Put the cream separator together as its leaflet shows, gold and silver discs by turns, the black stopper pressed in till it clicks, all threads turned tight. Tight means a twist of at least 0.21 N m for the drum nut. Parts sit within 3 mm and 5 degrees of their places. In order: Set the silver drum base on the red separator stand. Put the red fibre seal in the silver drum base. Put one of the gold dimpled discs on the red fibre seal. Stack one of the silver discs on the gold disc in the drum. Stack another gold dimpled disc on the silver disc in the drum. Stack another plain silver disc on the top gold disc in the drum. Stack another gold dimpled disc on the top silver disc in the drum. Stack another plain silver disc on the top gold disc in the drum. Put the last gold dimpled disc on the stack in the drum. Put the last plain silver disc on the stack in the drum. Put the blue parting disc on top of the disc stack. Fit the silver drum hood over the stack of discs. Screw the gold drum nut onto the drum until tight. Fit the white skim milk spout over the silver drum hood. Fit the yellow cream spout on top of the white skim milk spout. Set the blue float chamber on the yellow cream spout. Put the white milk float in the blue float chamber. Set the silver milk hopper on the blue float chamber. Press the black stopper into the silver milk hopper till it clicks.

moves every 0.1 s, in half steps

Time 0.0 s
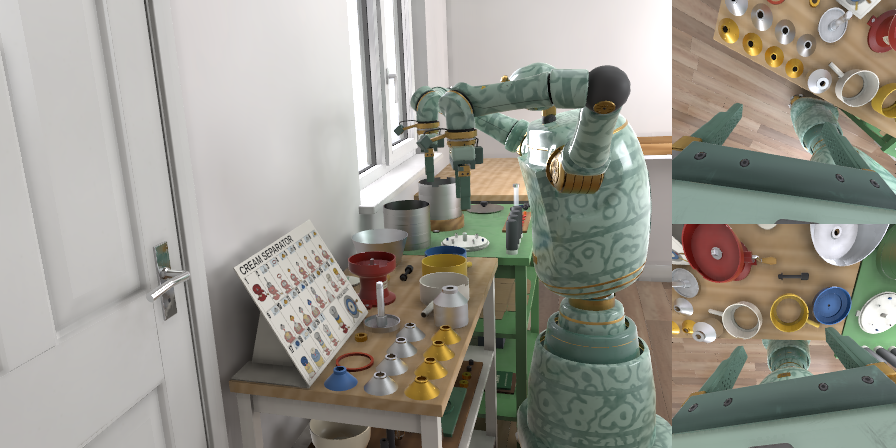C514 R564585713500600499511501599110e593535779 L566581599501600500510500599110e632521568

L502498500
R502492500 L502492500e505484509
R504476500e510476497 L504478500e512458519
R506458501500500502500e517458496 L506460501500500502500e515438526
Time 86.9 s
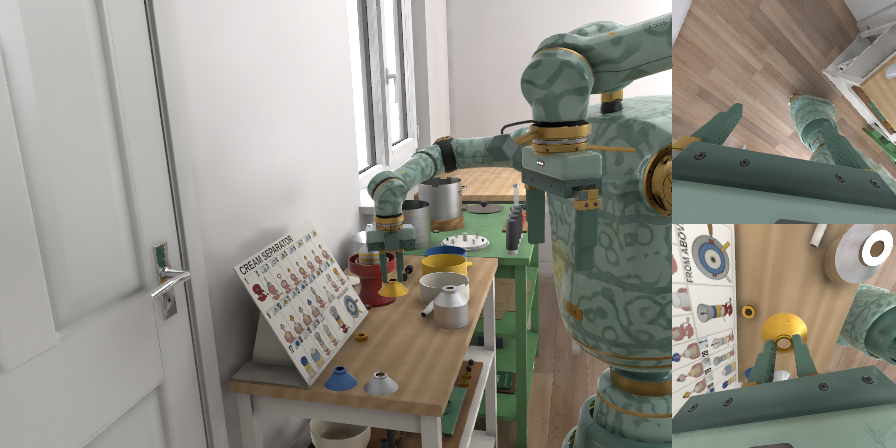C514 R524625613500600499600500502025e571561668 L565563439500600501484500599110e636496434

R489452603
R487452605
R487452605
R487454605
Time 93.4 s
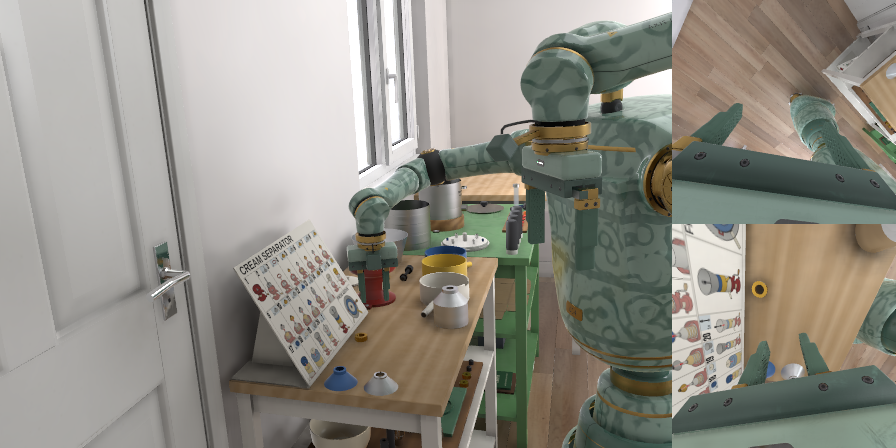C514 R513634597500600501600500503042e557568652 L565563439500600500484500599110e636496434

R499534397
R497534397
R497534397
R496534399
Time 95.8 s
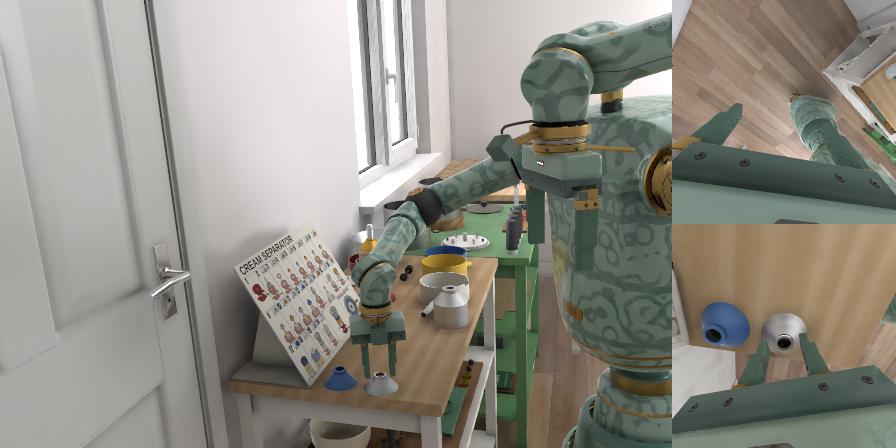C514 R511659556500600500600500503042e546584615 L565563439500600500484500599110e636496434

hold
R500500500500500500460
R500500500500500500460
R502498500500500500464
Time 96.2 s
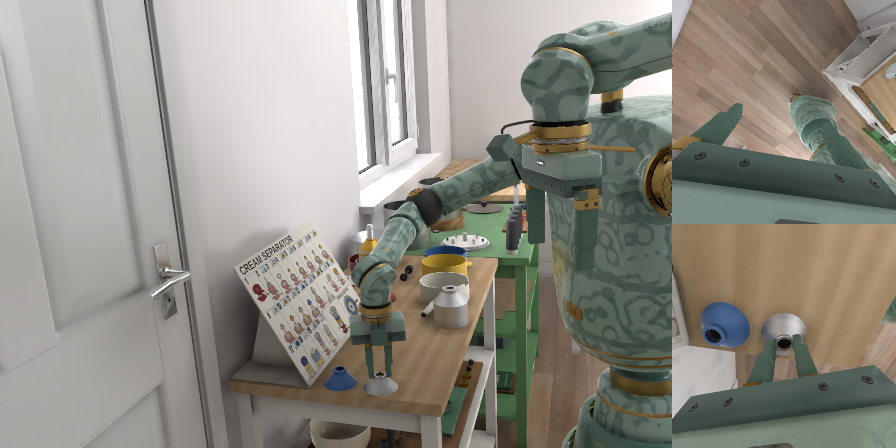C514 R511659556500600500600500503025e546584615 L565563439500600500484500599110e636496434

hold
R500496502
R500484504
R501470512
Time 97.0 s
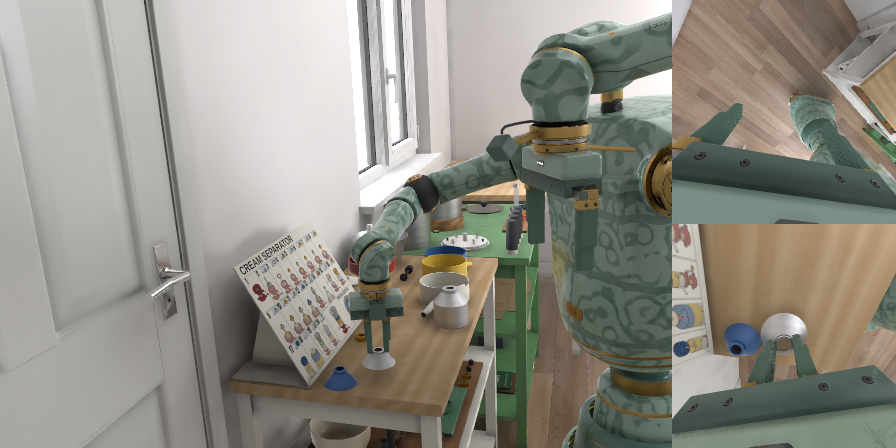C514 R511649569499600500600501503025e547578630 L565563439500600501484500599110e636496434

R505448605500500498500
R505448605
R505450607
R505450607
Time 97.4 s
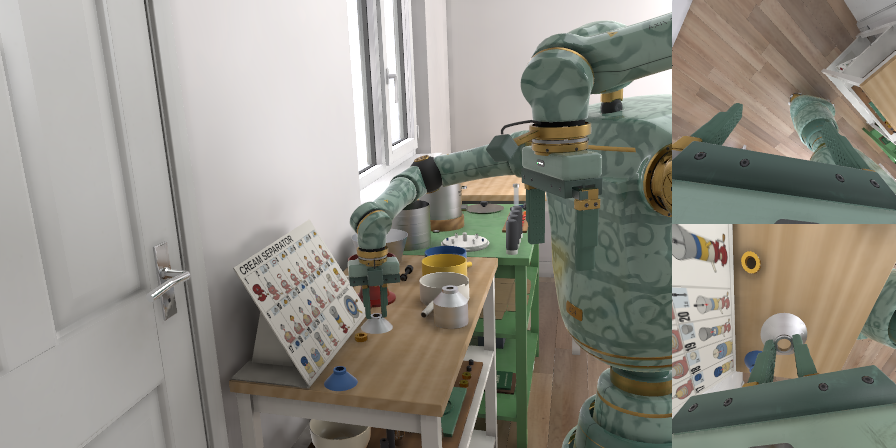C514 R513638591499600500600501503025e554569649 L565563439500600501484499599110e636496434

R503448605
R503448603
R505448605
R505448605
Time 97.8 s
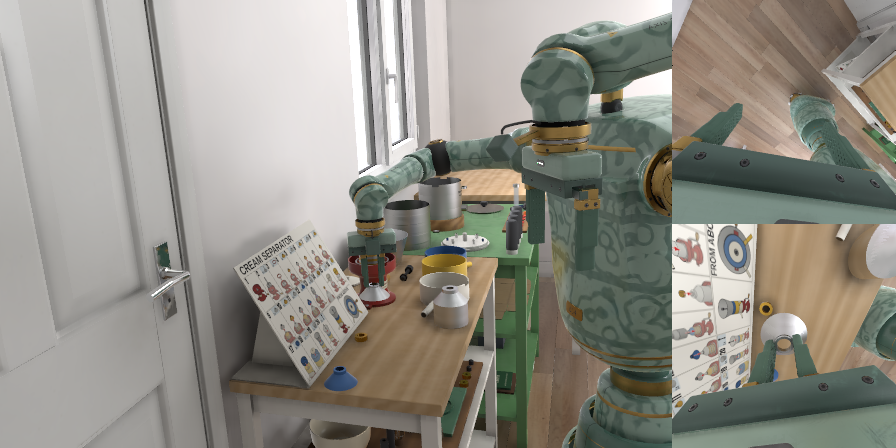C514 R513628611499600500600501503025e566562663 L565563439500600501484500599110e636496434

R503450605
R503450603
R503450603
R503448605
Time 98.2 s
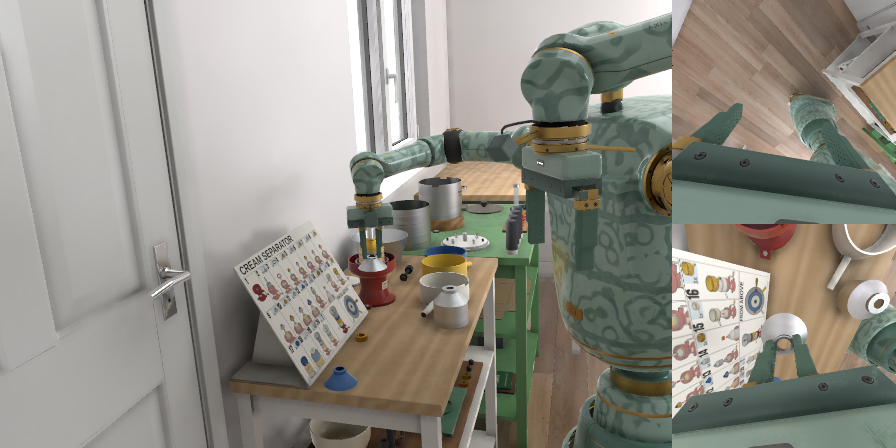C514 R515616636500600500600500503025e577556672 L565563439500600501484500599110e636496434

R503448605
R503450605
R505452605
R505454605
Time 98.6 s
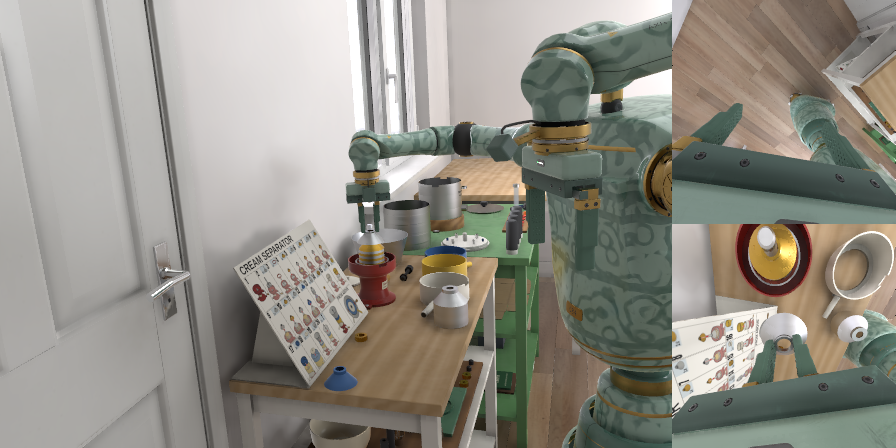C514 R515607655500600499600500503025e586554677 L565563439500600501484500599110e636496434

R503460607
R503472607
R503494591
R501512570
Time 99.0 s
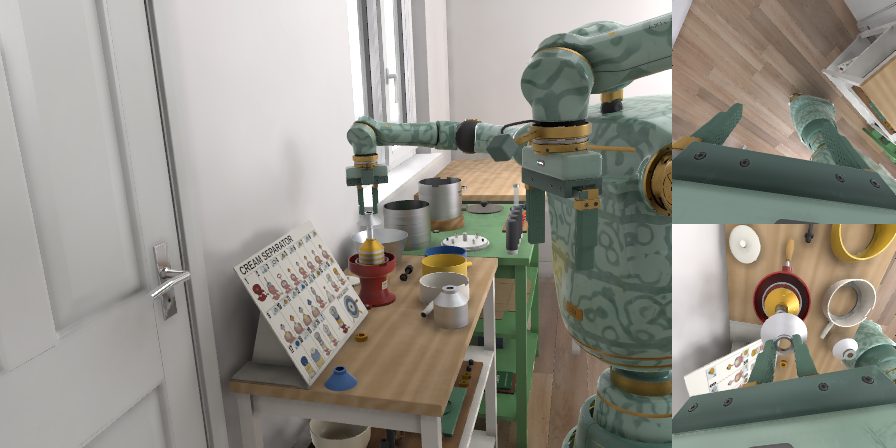C514 R517600680500600499600500503025e589553678 L565563439500600500484500599110e636496434

R500528540
R501532514
R502522502
hold
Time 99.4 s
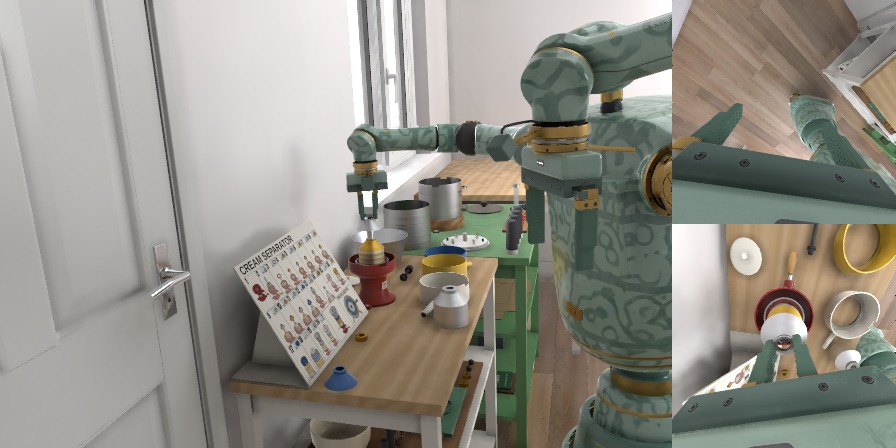C514 R517606685500600500600500503025e589554678 L565563439500600500484500599110e636496434

hold
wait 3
R500498498
hold
hold
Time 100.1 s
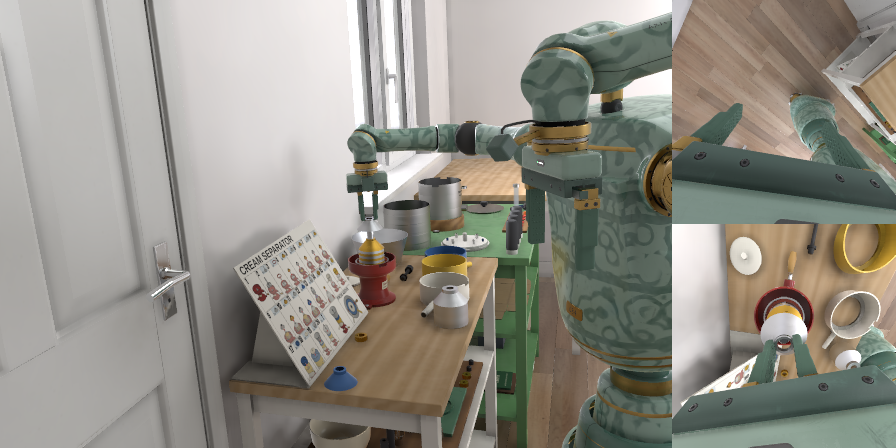C514 R517606685500600500600500503025e589554678 L565563439500600500484500599110e636496434

R500500500
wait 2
R500508500
R502516500
R502522500
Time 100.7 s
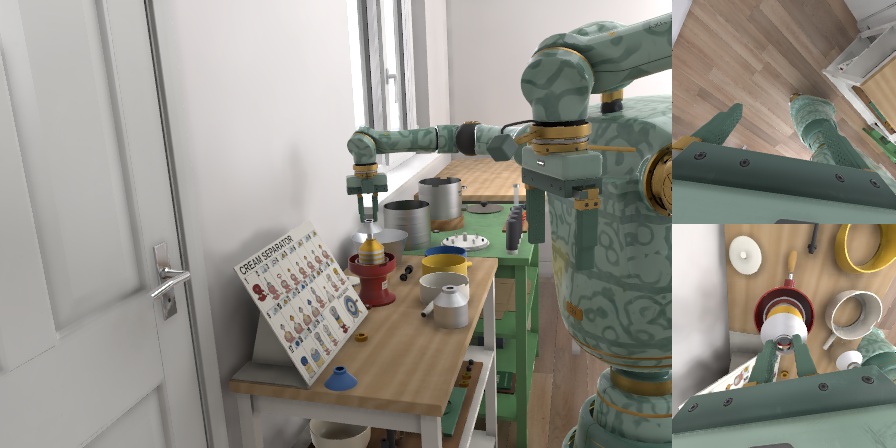C514 R517608685500600500600500503025e589554678 L565563439500600500484500599110e636496434

R502526500
R500534500
R500538500
R500536500
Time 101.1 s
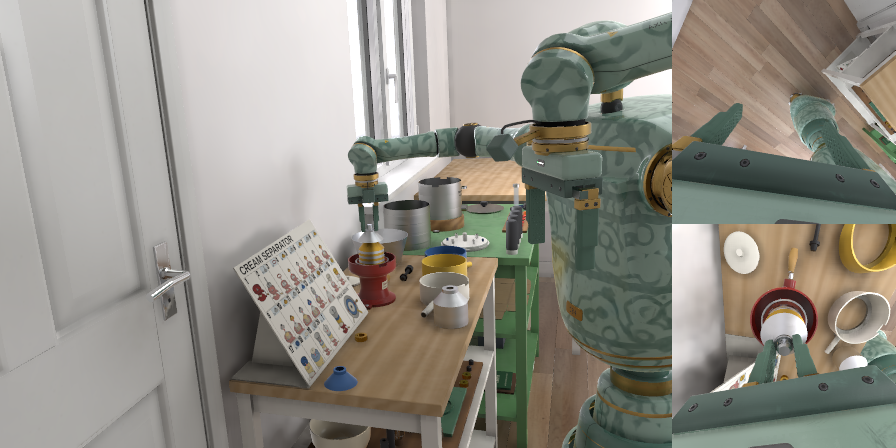C514 R517615685500600500600500503025e588555678 L565563439500600500484500599110e636496434

R502526500
R502514500
hold
hold
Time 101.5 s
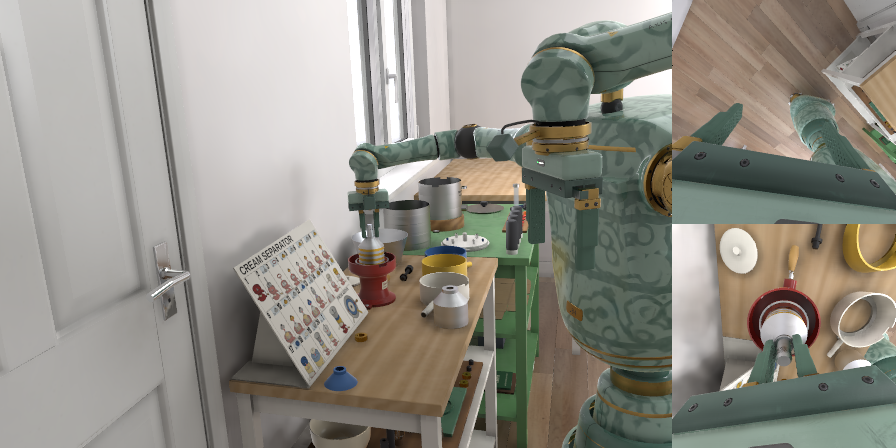C514 R517618685500600500600500503025e588556678 L565563439500600500484500599110e636496434

hold
R500500500500500500517
hold
hold
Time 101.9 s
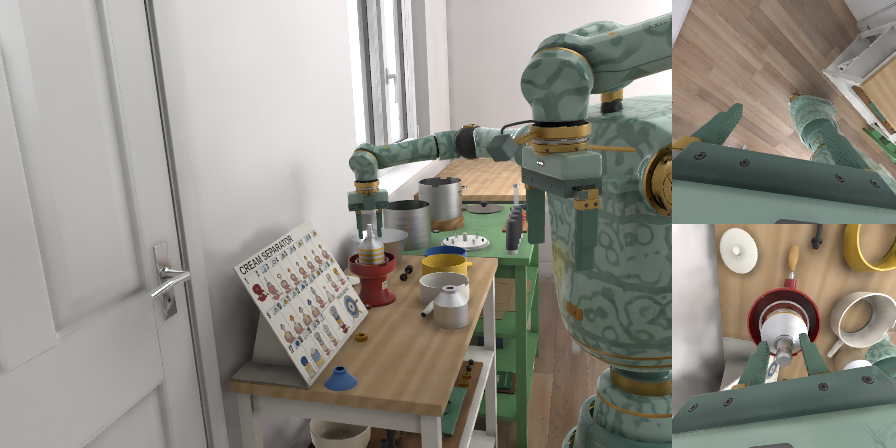C514 R517619685500600500600500503042e588556678 L565563439500600500484500599110e636496434

hold
R500490500
R500478500
R500458498
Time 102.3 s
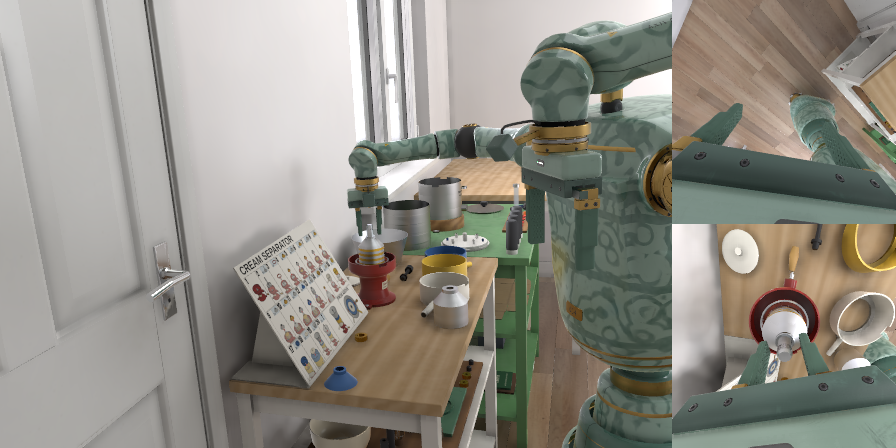C514 R517616685500600500600500503042e589556678 L565563439500600500484500599110e636496434

R501438494
R498440484
R495466469
R489496449
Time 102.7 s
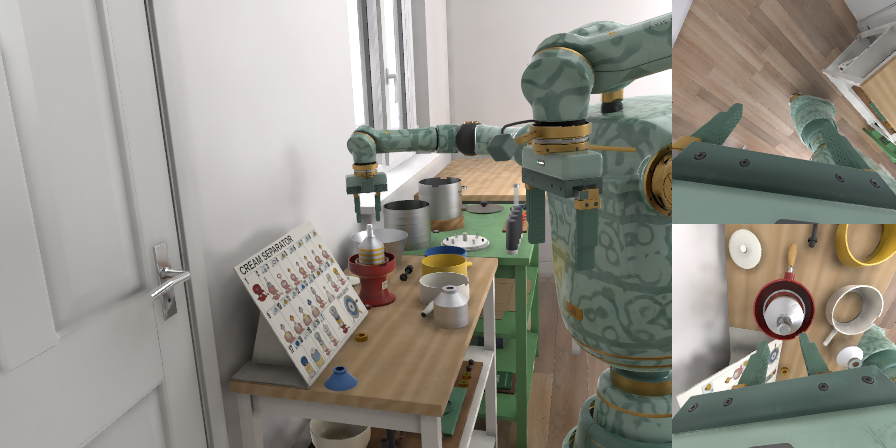C514 R516606680499600500600501503042e588554678 L565563439500600500484500599110e636496434

R484518426
R481530408
R480534399
R480534399e460504480
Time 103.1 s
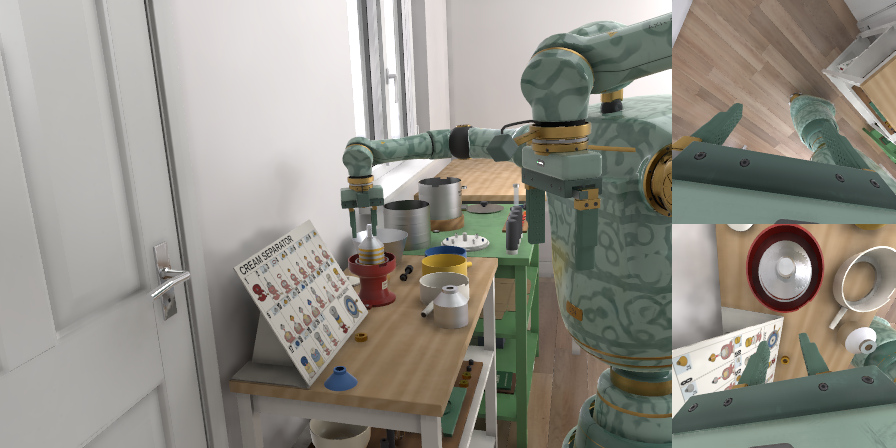C514 R512612663500600501600500503042e583555675 L565563439500600500484500599110e636496434

R480536399
R478534399
R480536399
R480536399
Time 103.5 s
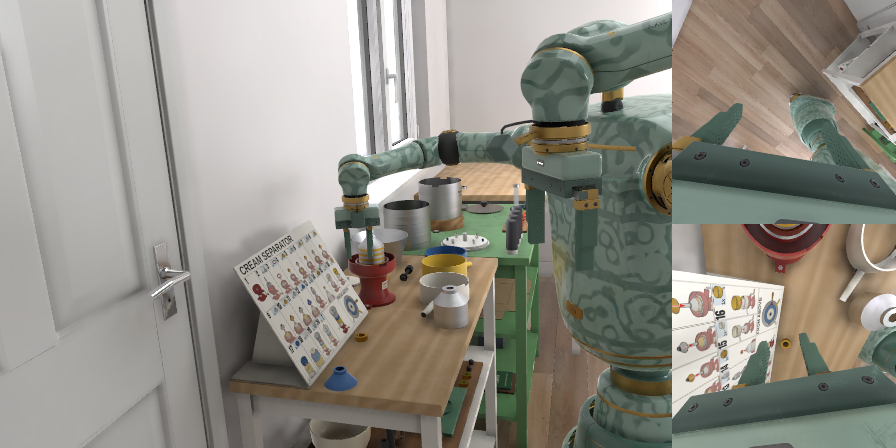C514 R507620639500600501600500503042e573558669 L565563439501600500484500599110e636495433

R480536399
R478534399
R478534399
R478536399
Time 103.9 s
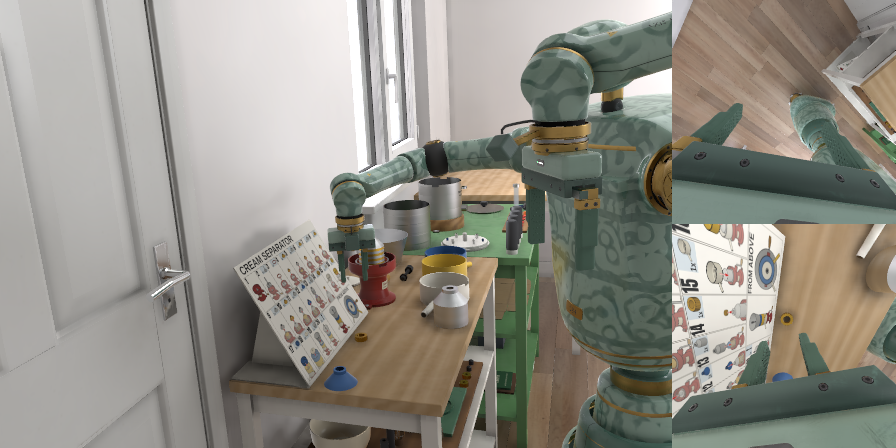C514 R502628617500600501600500503042e562562659 L565563439500600500484500599110e636495433

R480536401
R480534399
R480534399
R478536399
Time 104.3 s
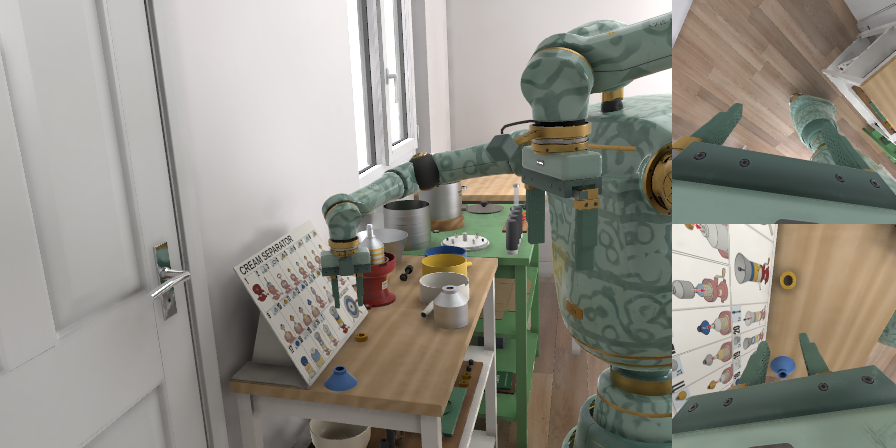C514 R497636595500600500600500503042e551568644 L565563439500600500484500599110e636495433

R478536399
R478534399
R478534399
R479534407
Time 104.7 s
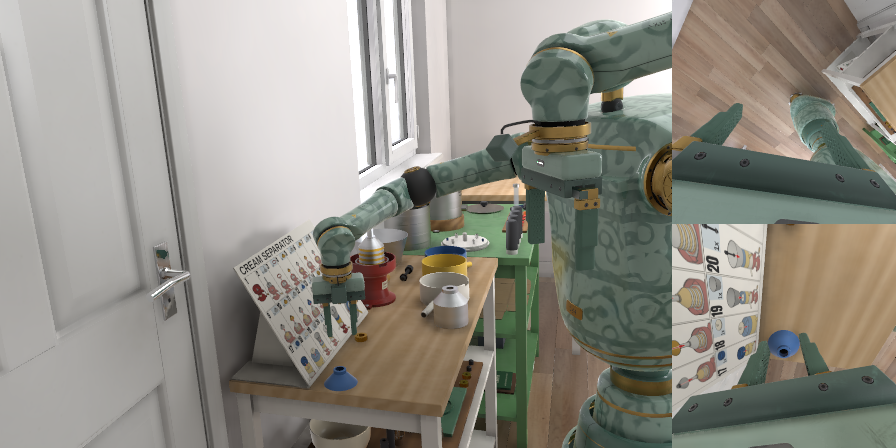C514 R492644574501600500600499503042e544573624 L565563439500600500484500599110e636495433

R482532418
R488528440
R493528471
R497522494
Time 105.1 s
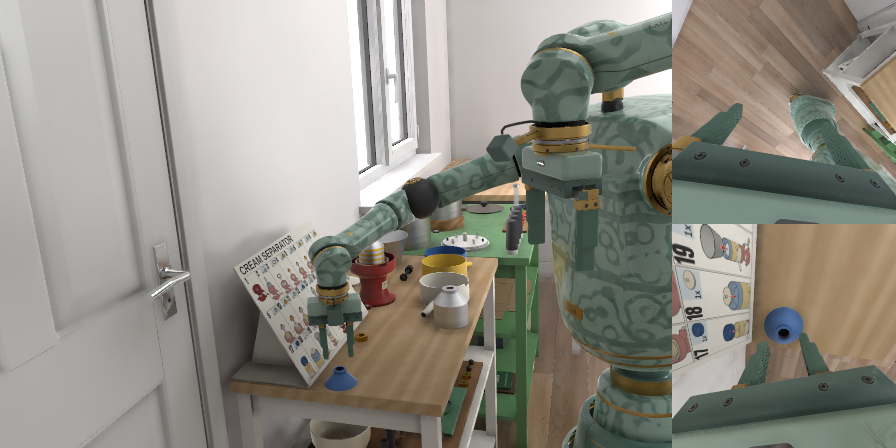C514 R490651563500600501600500503042e543577609 L565563439500600500484500599110e636495433

hold
R500502500
hold
hold
R502514502
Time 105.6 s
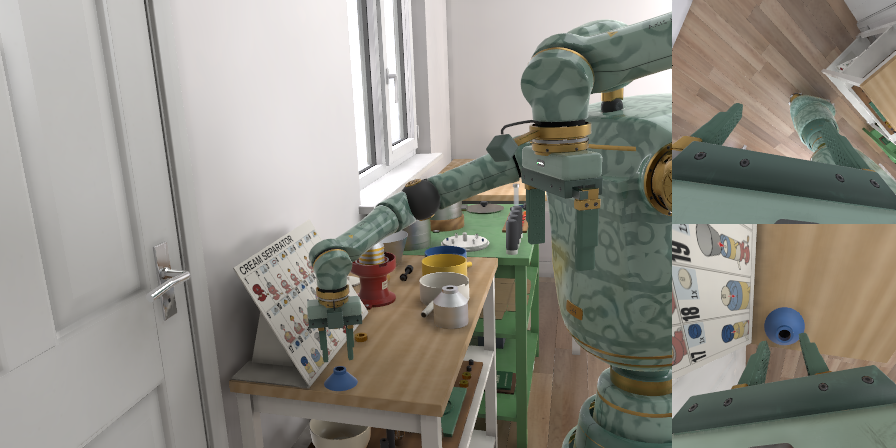C514 R490651563500600500600500503042e543578608 L565563439500600500484500599110e636495433

R502528502
R502534500
R502530500
R502518502
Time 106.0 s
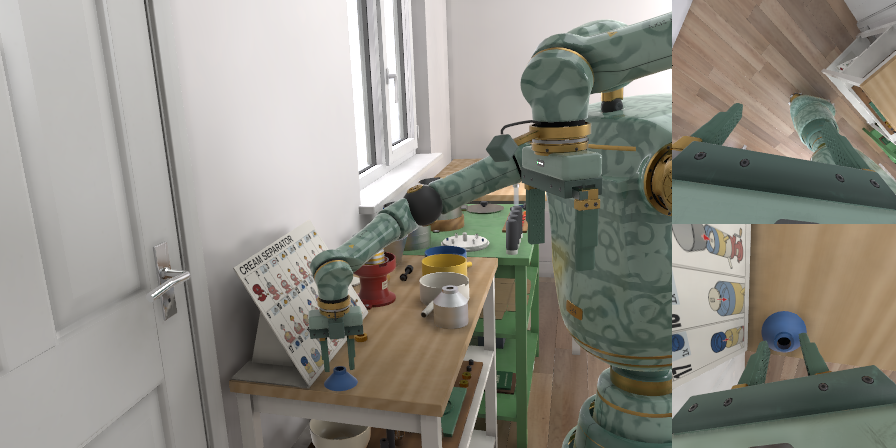C514 R490658564500600500600500503042e544581606 L565563439500600501484500599110e636495433

hold
R500500502
hold
R500500500500500500460
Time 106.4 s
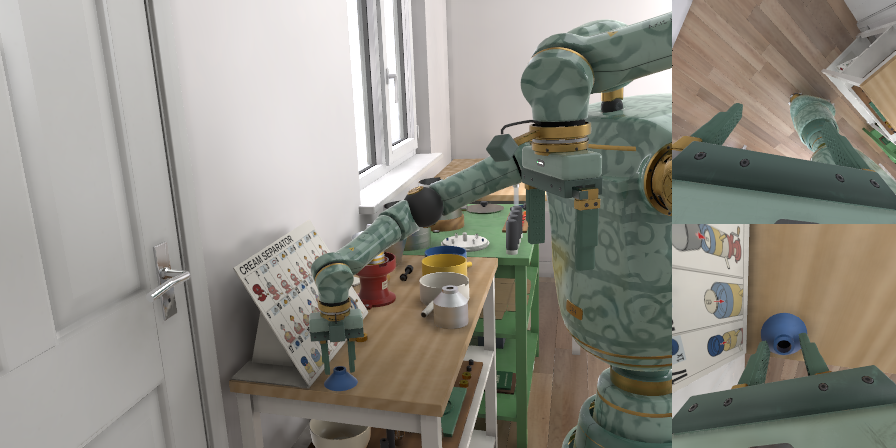C514 R490659564500600500600500503042e545582606 L565563439500600500484500599110e636495433

R500498500500500500460
R502498500500500500475
hold
R500492502
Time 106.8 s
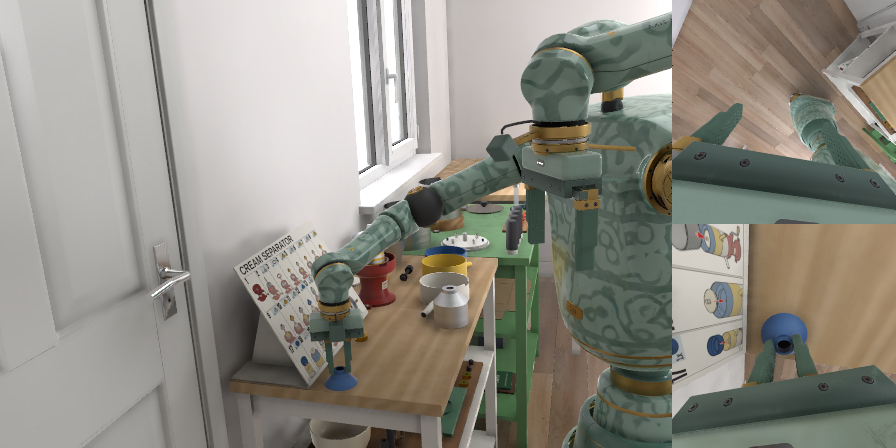C514 R490659564500600500600500503025e545582606 L565563439500600500484500599110e636495433

R502478504
R506462521
R511450551
R516444576
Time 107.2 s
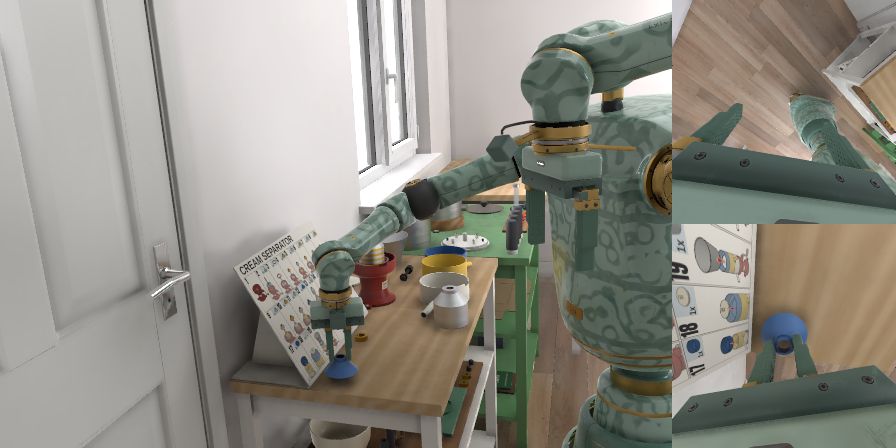C514 R491652569499600501600501503025e544578615 L565563439500600501484499599110e636495433

R521442589
R522444595
R522446599
R524448601
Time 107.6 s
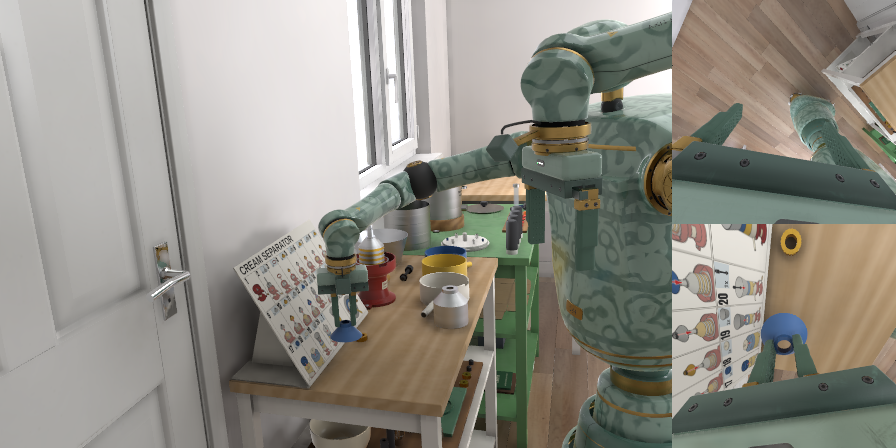C514 R495642585499600500600501503025e548570636 L565563439500600501484499599110e636495433

R524450601
R522450601
R522452601
R522450601
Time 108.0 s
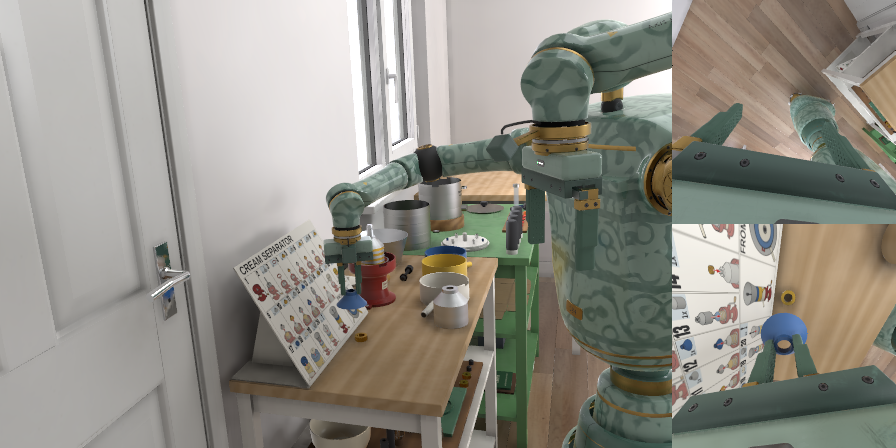C514 R500630609499600500600501503025e557563653 L565563439500600501484500599110e636495433

R524450601
R522450601
R522452599
R522452599
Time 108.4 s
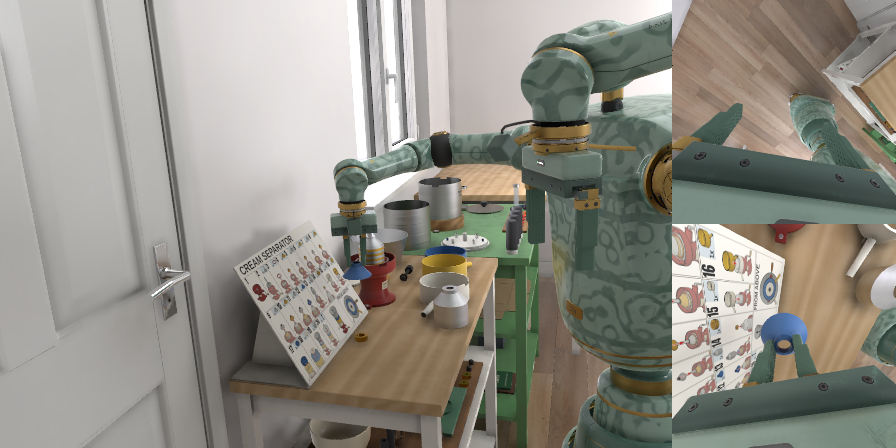C514 R505619630499600500600501503025e568557665 L565563439500600501484500599110e636495433

R522450599
R522450601
R520450601
R520452599
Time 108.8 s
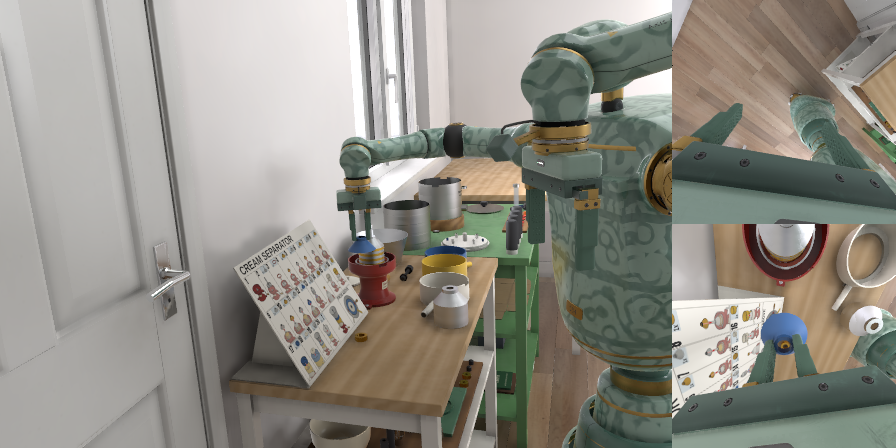C514 R510609652500600500600500503025e579553673 L565563439500600501484500599110e636495433

R520454599
R522460603
R523468605
R520486595
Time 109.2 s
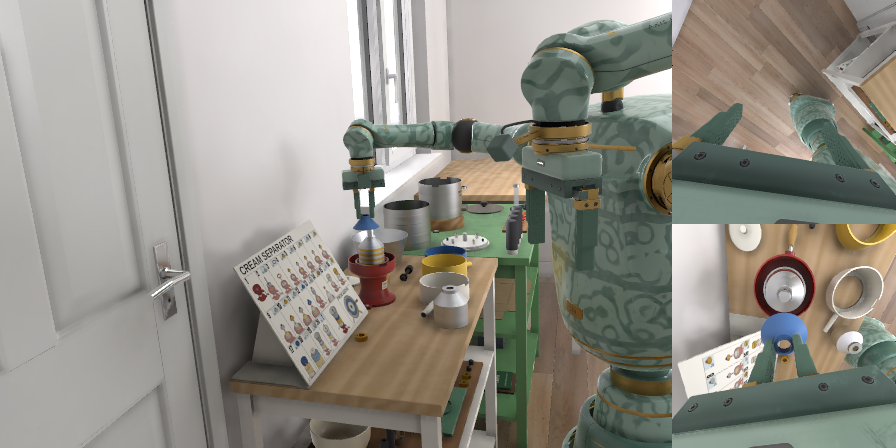C514 R514600673500600499600500503025e586552677 L565563439500600501484500599110e636495433

R514506574
R509522549
R506532523
R501526506
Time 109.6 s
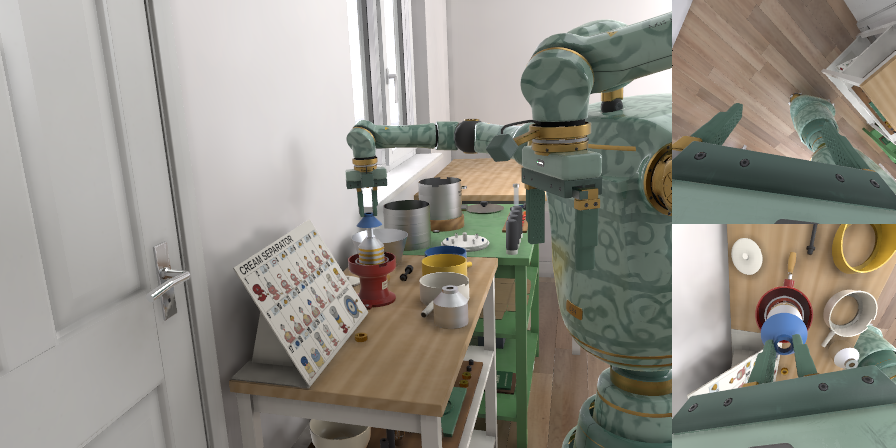C514 R517604685500600500600500503025e588552678 L565563439500600500484500599110e636495433

R500512500
R500502498
hold
hold
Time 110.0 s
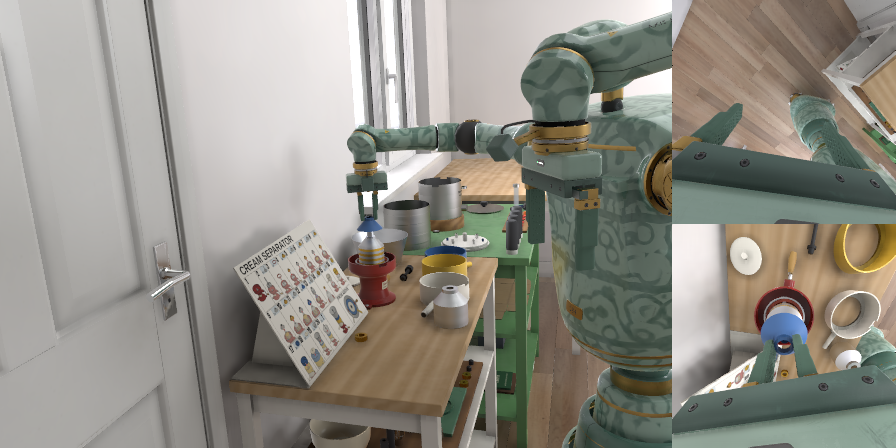C514 R517606685500600500600500503025e589553678 L565563439500600500484500599110e636495433

R502510500
R502520500
R502532500
R500536500
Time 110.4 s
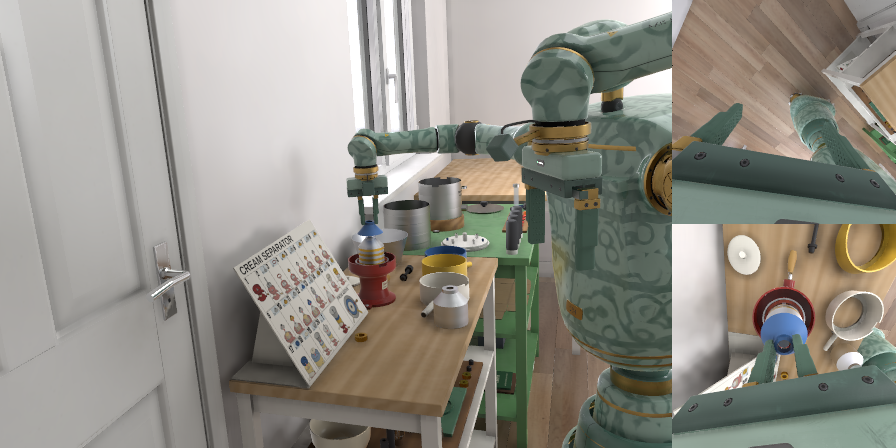C514 R517609685500600500600500503025e589554678 L565563439500600500484500599110e636495433

R500538500
R500532500
R502520500
R502506500
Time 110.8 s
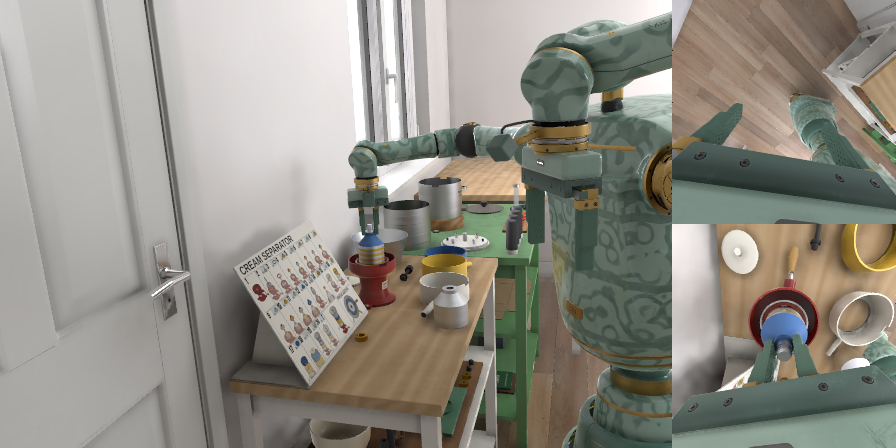C514 R517617685500600500600500503025e588555678 L565563439500600500484500599110e636495433

hold
hold
R500500500500500500517
hold
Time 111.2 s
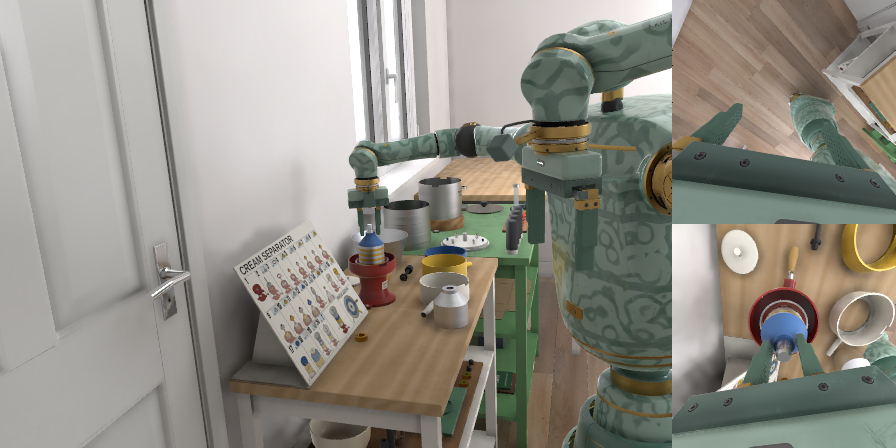C514 R517617685500600500600500503042e589555678 L565563439500600500484500599110e636495433

hold
hold
R500496500
R500484500
R502468498
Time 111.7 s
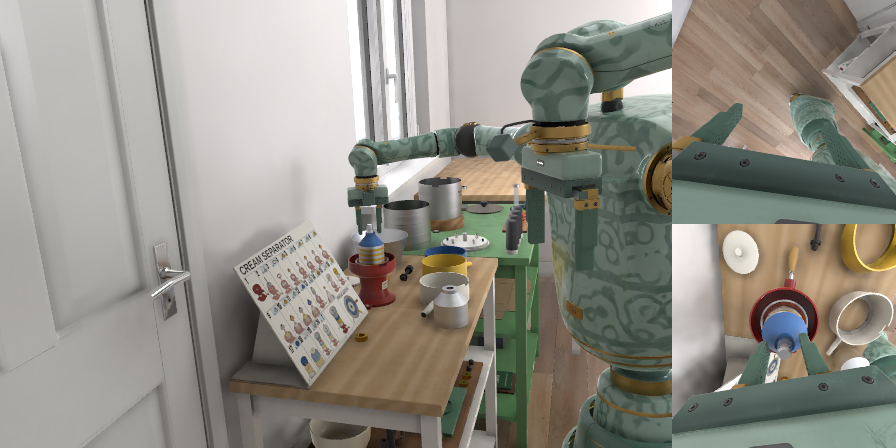C514 R517615685500600500600500503042e589555678 L565563439500600500484500599110e636495433

R511444491
R522430478
R541438456
R559458436
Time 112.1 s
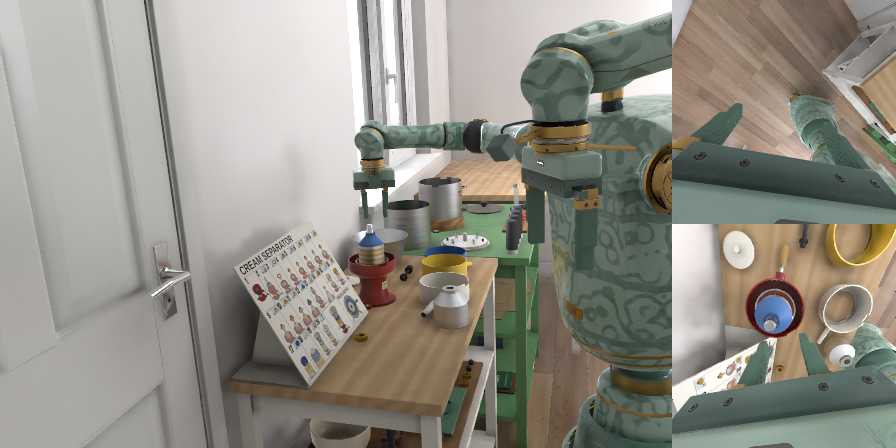C514 R523602678499600500600501503042e594553680 L565563439501600500484500599110e636495433

R566474428
R563484432
R548492449
R532496467
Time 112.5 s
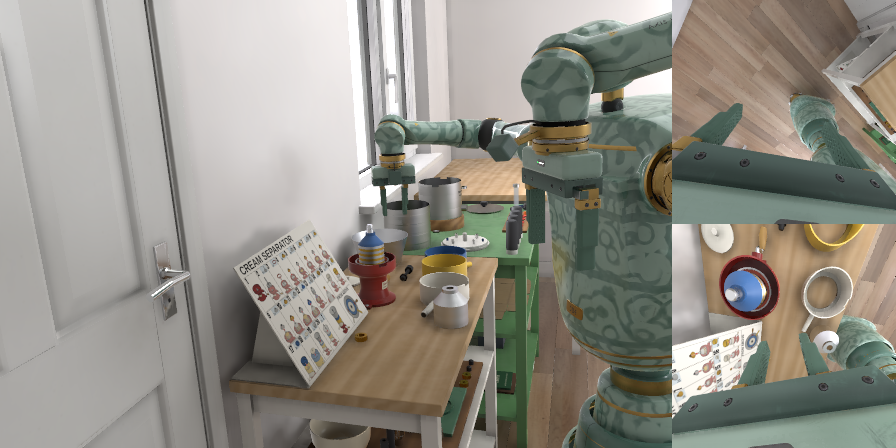C514 R534599665499600501600501503042e603553682 L565563439500600500484500599110e636495433

R516500484
hold
R502500498
hold
hold
